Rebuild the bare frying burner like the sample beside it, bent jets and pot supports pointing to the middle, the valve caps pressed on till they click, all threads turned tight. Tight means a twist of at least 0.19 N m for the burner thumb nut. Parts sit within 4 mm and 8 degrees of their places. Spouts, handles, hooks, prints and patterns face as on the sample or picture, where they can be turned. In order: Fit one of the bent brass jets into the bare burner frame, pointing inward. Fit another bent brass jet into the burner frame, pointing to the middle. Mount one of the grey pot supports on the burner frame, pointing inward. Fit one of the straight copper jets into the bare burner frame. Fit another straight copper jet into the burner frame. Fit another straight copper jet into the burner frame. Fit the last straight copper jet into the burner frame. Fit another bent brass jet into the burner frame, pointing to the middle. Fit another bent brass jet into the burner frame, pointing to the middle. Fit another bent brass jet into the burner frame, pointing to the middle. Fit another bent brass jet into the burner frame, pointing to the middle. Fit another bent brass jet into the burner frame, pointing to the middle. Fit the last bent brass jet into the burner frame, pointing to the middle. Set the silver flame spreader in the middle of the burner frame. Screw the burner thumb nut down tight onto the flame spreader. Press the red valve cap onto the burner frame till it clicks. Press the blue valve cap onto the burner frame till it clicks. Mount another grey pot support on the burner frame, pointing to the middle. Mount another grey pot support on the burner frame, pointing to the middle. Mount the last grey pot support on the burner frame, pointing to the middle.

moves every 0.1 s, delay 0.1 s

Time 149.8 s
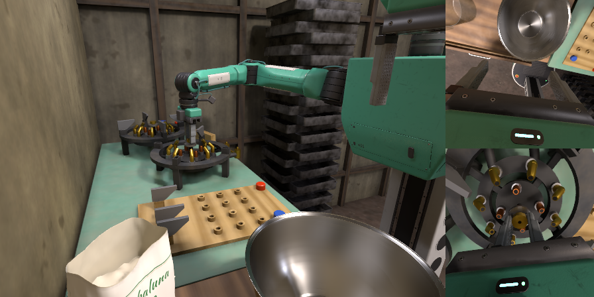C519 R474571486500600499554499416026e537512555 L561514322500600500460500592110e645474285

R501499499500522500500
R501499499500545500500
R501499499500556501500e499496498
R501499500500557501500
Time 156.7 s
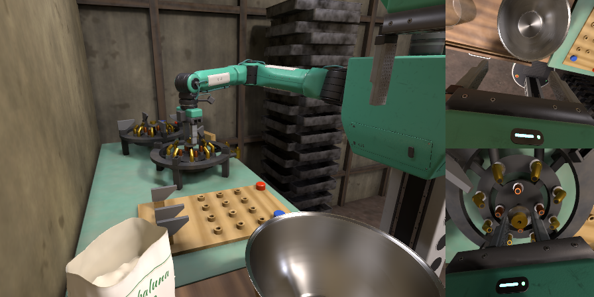C519 R474572486500600499562499421039e537512555 L561514322500600500460500592110e645474285

hold
hold
hold
R502499500500512500500
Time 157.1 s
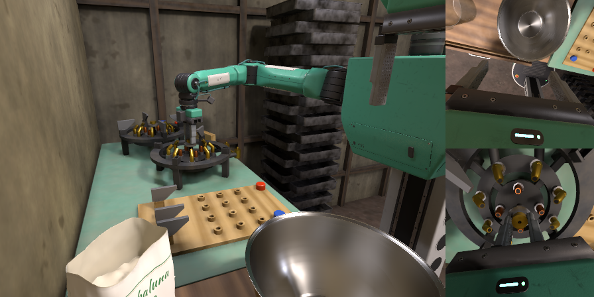C519 R474572486500600499562499421027e537512555 L561514322500600500460500592110e645474285

R502499500500535500500
R502499500500551500500e498496497
R502499500500556500500
R502499500500557500500
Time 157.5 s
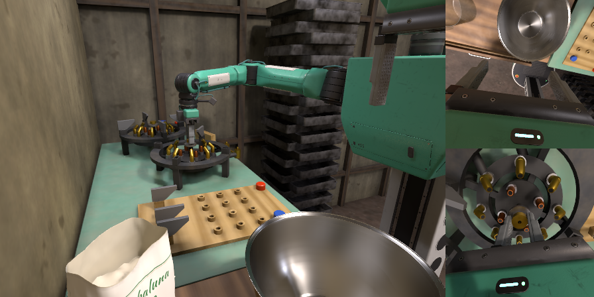C519 R474572486500600499524499403027e538512555 L561514322500600500460500592110e645474285

R502499500500558500500
R502499499500558500500
R502499499500558500500e498496497
R502499499500558500500
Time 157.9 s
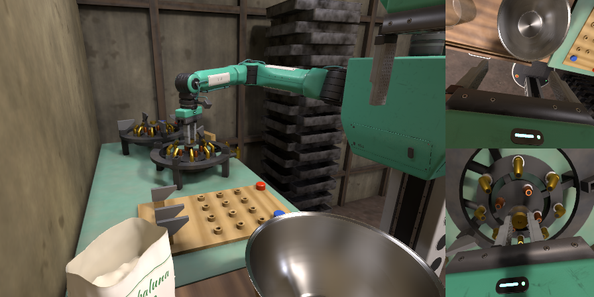C519 R474572486500600499444499417027e538512555 L561514322500600500460500592110e645474285

R502499499500558500500
R501499499500558500500
R501499499500557500500e498499498
R501499499500557500500
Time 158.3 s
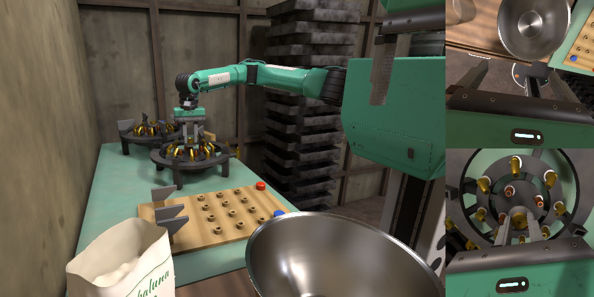C519 R474572486500600499401500486027e538511555 L561514322500600500460500592110e645474285

R501499499500557500500e498495497
R501499499500558500500
R501499499500558500500
R501499499499557500500
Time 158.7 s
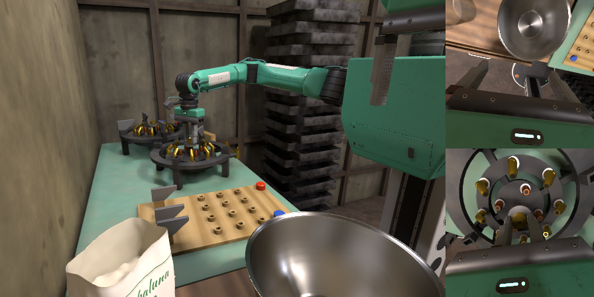C519 R474572486500600500423500564027e538510555 L561514322500600500460500592110e645474285

R501499499499557500500e499499499
R501499499499557500500
R501499499499557500500
R501499499499558500500e499496498
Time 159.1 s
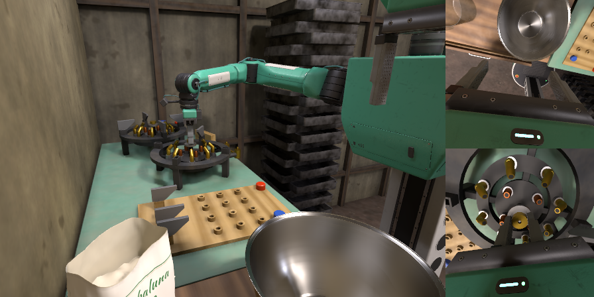C519 R474572486500600500495500600027e537510555 L561514322500600500460500592110e645474285

R501499500499558500500
R501499500500557500500
R501499500500558501500
R501499500500558501500
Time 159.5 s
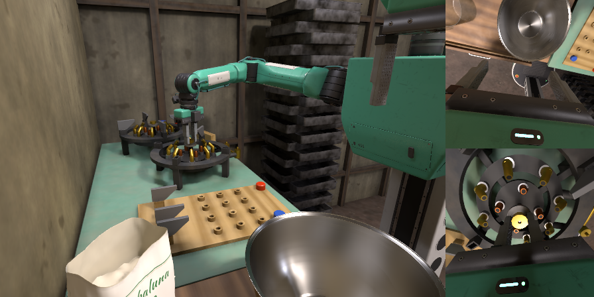C519 R474572486500600500571500571027e537509555 L561514322500600500460500592110e645474285

R501499500500558501500e499496498
R501499500500558501500
R501499500500558501500
R501499500500545501500
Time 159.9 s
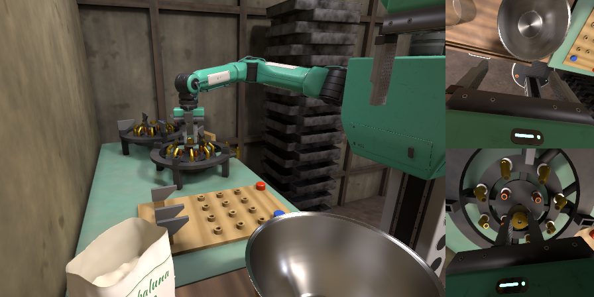C519 R474572486500600499600500495027e537508555 L561514322500600500460500592110e645474285

R501499500500522501500
hold
R501499500500501501500
hold
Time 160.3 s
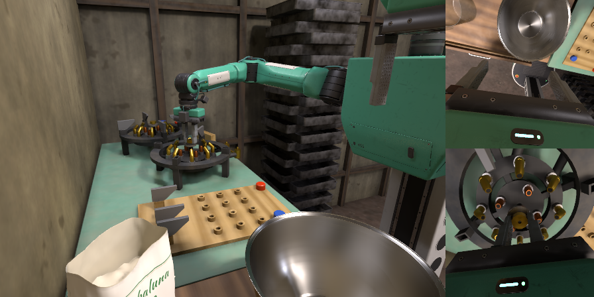C519 R474572486500600499590499455027e538509555 L561514322500600500460500592110e645474285

hold
R501499500500500501513
hold
hold
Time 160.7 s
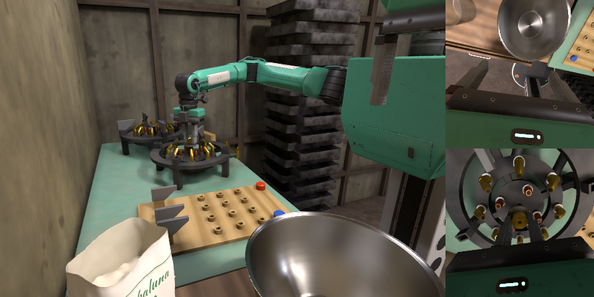C519 R474572486500600499589499455033e538509555 L561514322500600500460500592110e645474285

hold
R501499500500487500500
R501499500500465500500e498497497
R501499500500449500500
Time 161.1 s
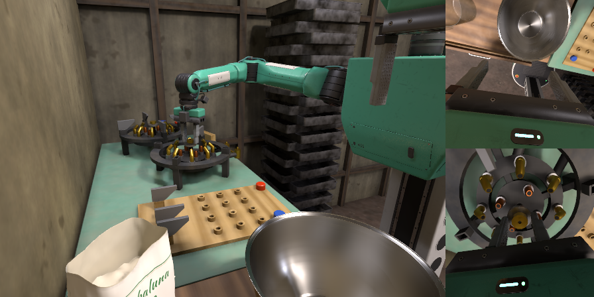C519 R474572486500600499592500461040e538509555 L561514322500600500460500592110e645474285

R501498499500444500500
R502499500500443500500
R502499500500443500500
R501499500500443501500e499499499
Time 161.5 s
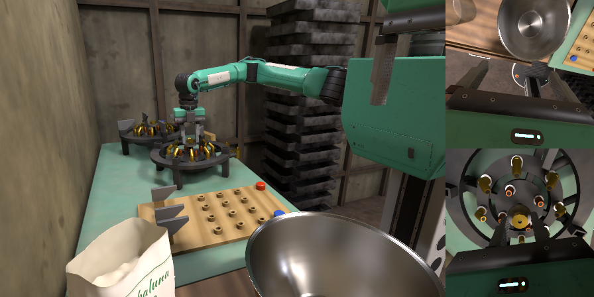C519 R474572486500600499593500537040e538509555 L561514322500600500460500592110e645474285

R501499500500442501500
R501498500500442500500
R501499500500443500500
R501499500500443500500e498501498
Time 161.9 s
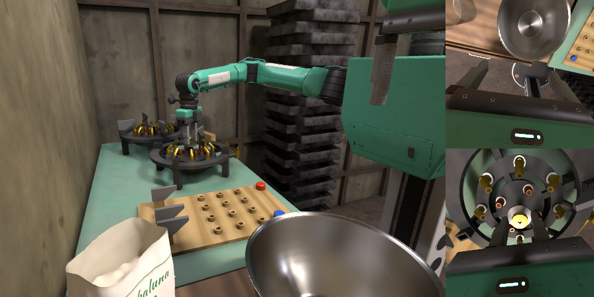C519 R474572486500600499535501594040e538510555 L561514322500600500460500592110e645474285

R501499500500443501500
R501498500500442501500
R501499500500442500500e499499499
R501499500500443500500
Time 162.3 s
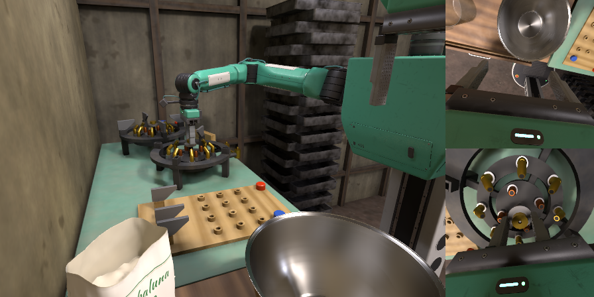C519 R474572486500600499454501589040e538511555 L561514322500600500460500592110e645474285

R501499499500443500500
R501499500500443500500
R501499500500443500500e498498497
R501498500500442500500
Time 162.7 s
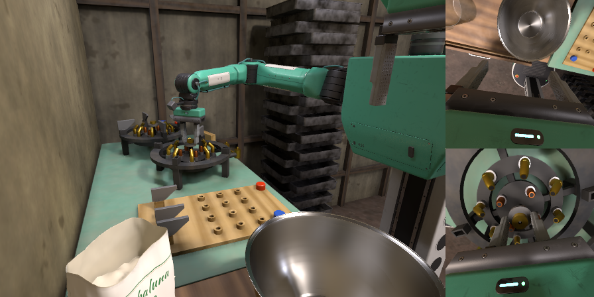C519 R474572486500600499404500526040e537511555 L561514322500600500460500592110e645474285

R501498500500443500500
R501499500500443500500
R501499500500443500500
R502499500500442500500e499499499
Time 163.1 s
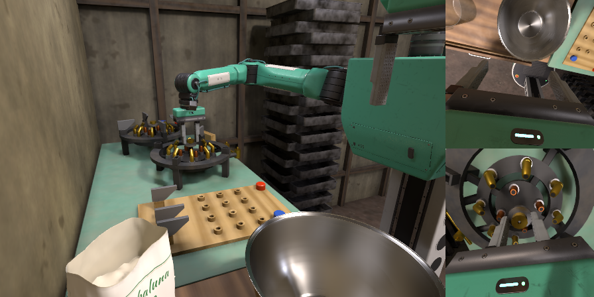C519 R474572486500600499416499446040e537511555 L561514322500600500460500592110e645474285

R501498500500443500500
R501498500500443500500
R501499500500443500500
R501499500500443500500e499500499
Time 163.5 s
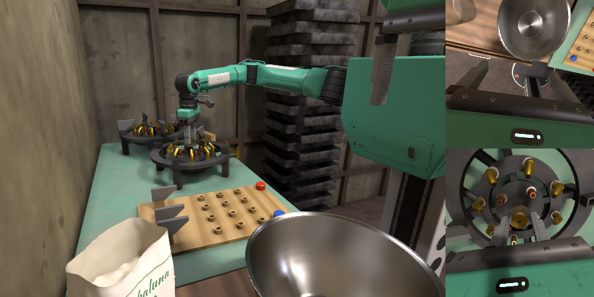C519 R474572486500600499483499401040e537512555 L561514322500600500460500592110e645474285

R501499500500442500500
R501498500500454501500
R502499500500477500500
R501499500500494500500
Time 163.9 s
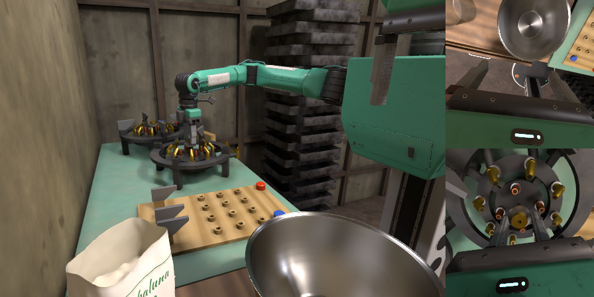C519 R474572486500600499557499418040e537512555 L561514322500600500460500592110e645474285

hold
R501499500500501500460
hold
hold
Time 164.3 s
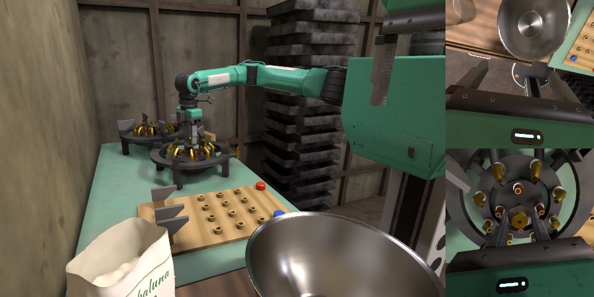C519 R474572486500600499561499421033e537512555 L561514322500600500460500592110e645474285

hold
R501499500500512500500
R501499500500534500500e499496498
R501499500500551500500
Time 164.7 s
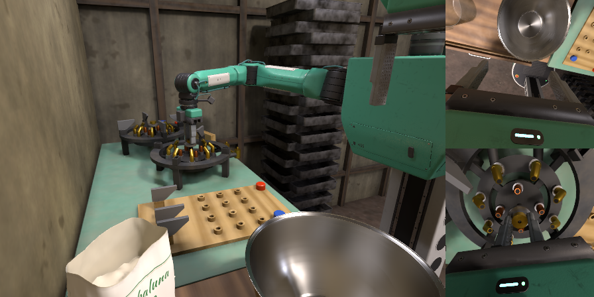C519 R474572486500600499556499417027e537512555 L561514322500600500460500592110e645474285

R501499500500557500500
R501499500500558500500
R502499500500558500500e498499498
R502499500500557500500
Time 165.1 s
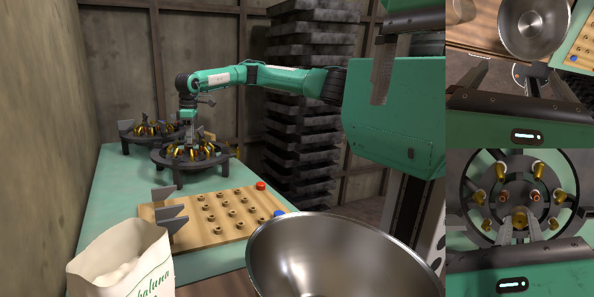C519 R474572486500600499482499402027e538512555 L561514322500600500460500592110e645474285

R502499499500557500500
R501499499500557500500e498496497
R501499499500558500500
R501499499500557500500
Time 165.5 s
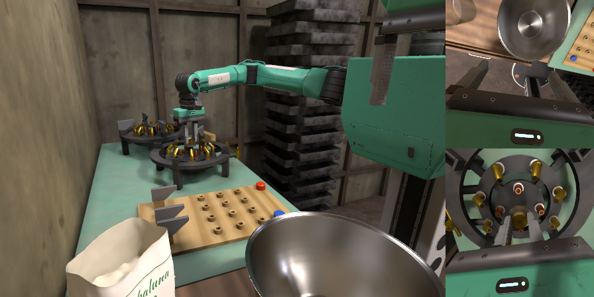C519 R474572486500600499415499447027e538511555 L561514322500600500460500592110e645474285

R501499499500557500500
R501499499500558500500e498499498
R501499499500558500500
R501499499500557500500e498496497
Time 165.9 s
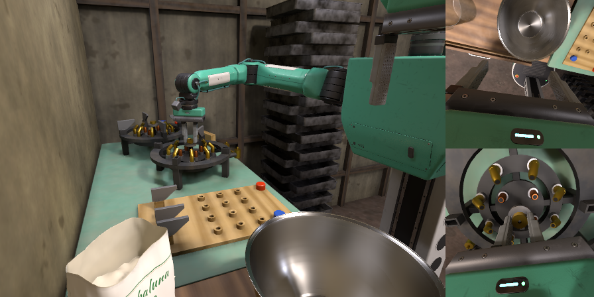C519 R474572486500600499404500528027e538511555 L561514322500600500460500592110e645474285

R501499499500558500500
R501499499500558500500
R501499499500557500500
R501499499500557500500e498497497
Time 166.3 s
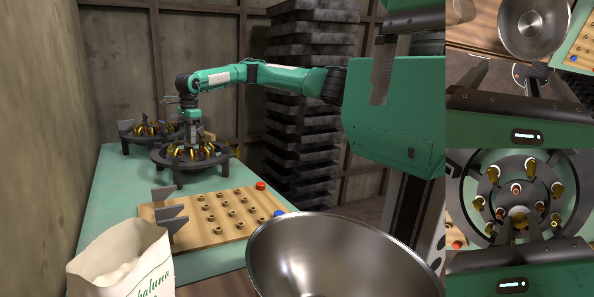C519 R474572486500600499456500590027e538510555 L561514322500600500460500592110e645474285

R501499500500557500500
R501499500500558500500
R501499500500558500500e499499499
R501499499500558500500
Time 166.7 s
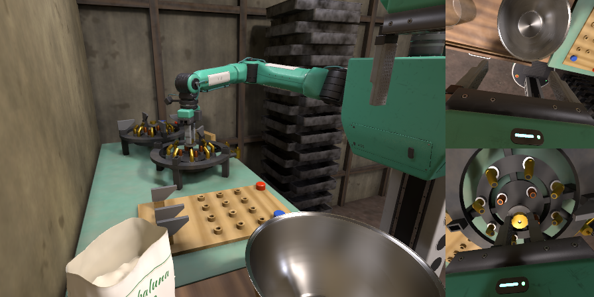C519 R474572486500600499537501593027e538510555 L561514322500600500460500592110e645474285

R501499499500557500500e499495498
R501499500500557500500
R501499500500557500500
R501499500500557500500
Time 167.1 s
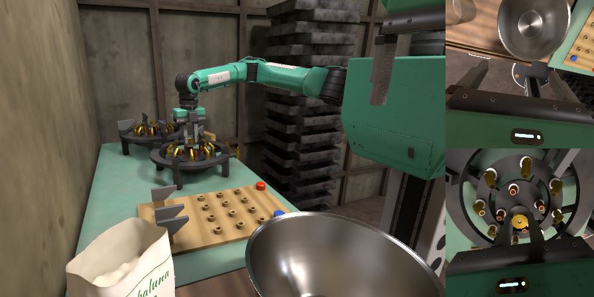C519 R474572486500600499594500535027e537509555 L561514322500600500460500592110e645474285

R501499500500558500500e499496498
R501499500500545500500
R501499500500523500500
hold
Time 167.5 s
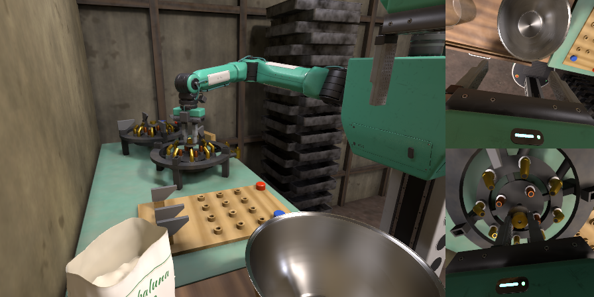C519 R474572486500600499591500460027e538508555 L561514322500600500460500592110e645474285

hold
R501499500500500501512
hold
R501499500500500500500
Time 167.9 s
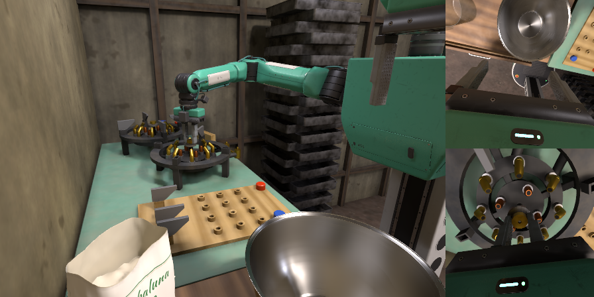C519 R474572486500600499589500454029e538508555 L561514322500600500460500592110e645474285

hold
R501499499500496500500
R501499500500477500500
R502499500500456500500
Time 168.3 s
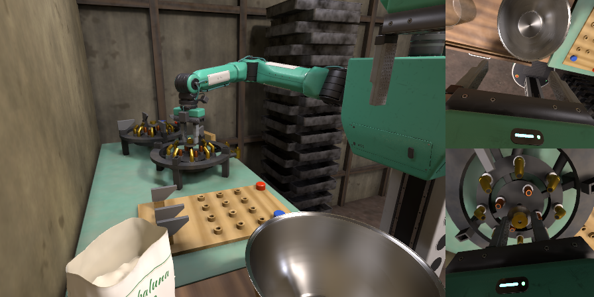C519 R474572486500600499590500456039e538508555 L561514322500600500460500592110e645474285

R502499500500445500500
R501499500500442500500e499500499
R501499500500442501500
R501499500500443501500
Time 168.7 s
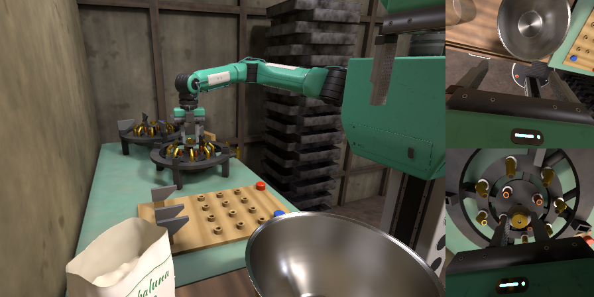C519 R474572486500600499596500526039e538509555 L561514322500600500460500592110e645474285

R501499500500443500500
R501499500500442500500e498500498
R501499500500442500500
R501499500500443500500
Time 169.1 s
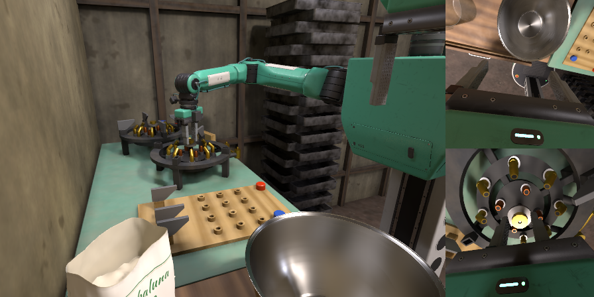C519 R474572486500600499545501589039e538510555 L561514322500600500460500592110e645474285

R501499500500443500500e499500499
R501499500500443501500
R501498500500443501500
R502499500500443500500
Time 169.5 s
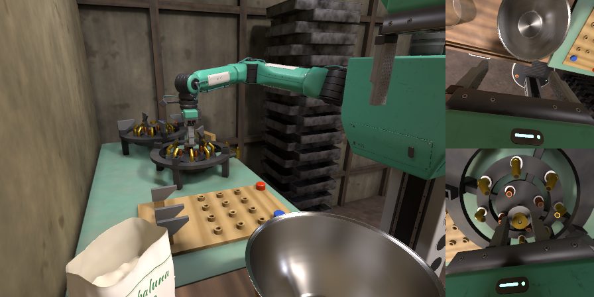C519 R474572486500600499465501594039e538510555 L561514322500600500460500592110e645474285

R501499499500442500500e498498497
R501499500500443500500
R501498500500443500500
R501499500500443500500
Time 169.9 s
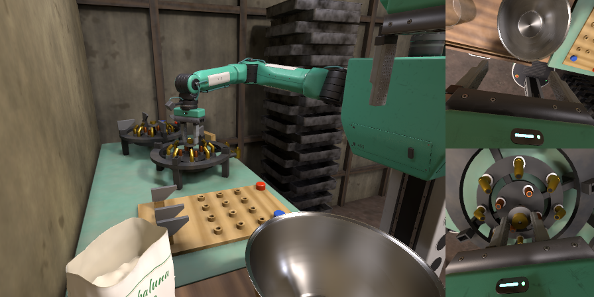C519 R474572486500600499407500536039e538510555 L561514322500600500460500592110e645474285

R501499500500443500500
R501499500500443500500e498500498
R501499500500443500500
R501499500500443500500
